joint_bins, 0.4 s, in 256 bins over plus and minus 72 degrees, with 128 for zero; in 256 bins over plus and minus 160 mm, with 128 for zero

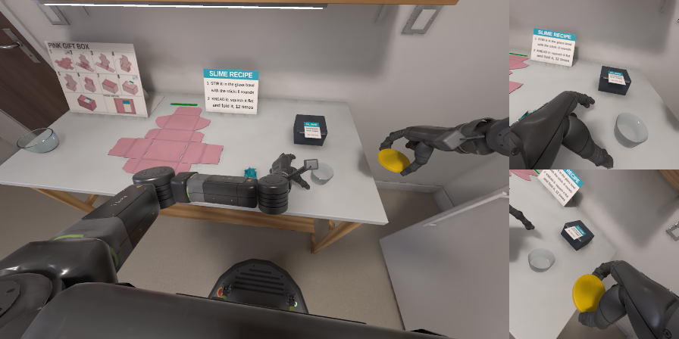R joints 34 65 -10 119 68 -83 17, 448 -343 962, 0 0 -100, 97 26 0, 73, tips 17 6 124, 24 94 125, 6 93 125, -10 43 56, -22 42 51. L joints 59 16 -83 116 2 -86 131, 446 -94 864, 32 -62 -72, -90 -43 -4, 96, tips 15 12 123, 24 -105 124, 6 -106 125, -10 -40 66, -22 -40 59. Torso joints 253. Base. Head 7 50. Camera 105 7 1332, 58 8 -81, 12 -99 -1

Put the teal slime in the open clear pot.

128 128 128 128 128 128 128 153 128 128 128 128 128 128 128 128 128 128 128 128 128 128 128 148 143 133 137 171 115 90 255 128 128 128 128 128 128 128 128 128 128 128 128 128 128 128 129 128 128 128 128 128
